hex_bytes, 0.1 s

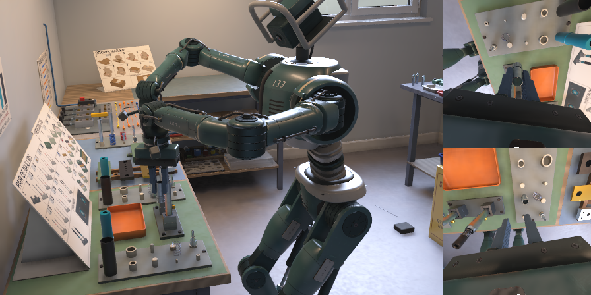R -242 539 1531, 0 100 0, -36 0 93, 29. L -183 534 1228, 0 100 0, -99 0 15, 18. Base. Camera 1498, -1 33 95, 100 3 0

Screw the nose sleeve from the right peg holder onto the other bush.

8008508D47F58027ECBD973180273B80080373AFFF800800800
